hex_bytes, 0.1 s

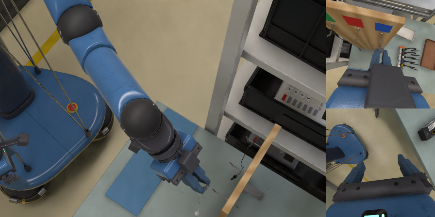R -380 1278 357, 22 98 -2, 48 -12 -87, 94. L 79 1039 259, 53 77 -35, -55 0 -83, 12. Base. Camera 1410, 0 92 38, 100 0 0

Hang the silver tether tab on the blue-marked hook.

8008008008008008000008017EE824800800800FFF800800800
